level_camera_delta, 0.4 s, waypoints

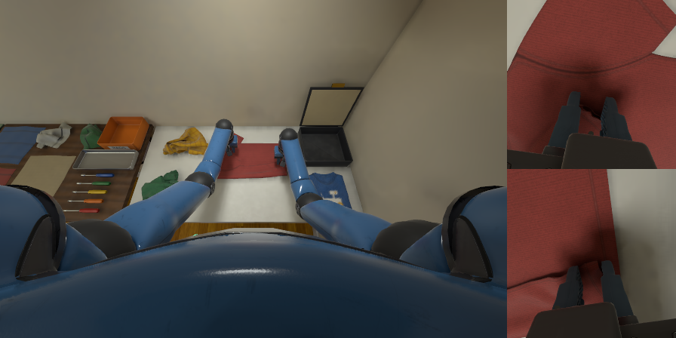R 153 817 463, 0 100 1, 100 0 -1, 24. L -132 818 541, 0 99 11, 100 0 -1, 26. Base. Head 0 63. Camera 847, 0 89 45, 100 0 0

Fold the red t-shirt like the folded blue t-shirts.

R502447540511500500508 L497446533517500500507 B500500500
